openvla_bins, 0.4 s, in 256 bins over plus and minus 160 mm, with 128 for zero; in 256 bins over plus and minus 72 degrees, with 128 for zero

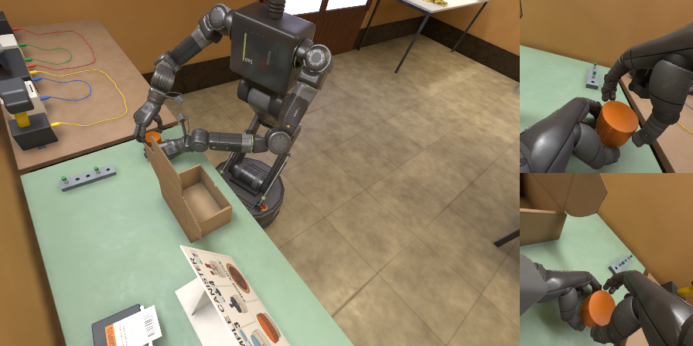R -430 -149 1060, -14 64 75, -56 57 -59, 68, tips 15 5 124, 24 88 125, 7 88 125, -10 40 64, -22 40 57. L -435 -107 1105, -66 -10 74, 68 -49 54, 51, tips 15 -14 124, 23 -80 125, 6 -80 125, -10 -43 56, -22 -41 51. Base. Camera 1648, 14 -64 -76

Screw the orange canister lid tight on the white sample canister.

128 128 128 139 79 70 181 128 128 128 128 128 128 128 128 128 128 128 129 127 128 129 128 128 128 128 128 128 96 128 128 128 128 128 128 128 128 128 128 128 128 128 128 128 128 128 128
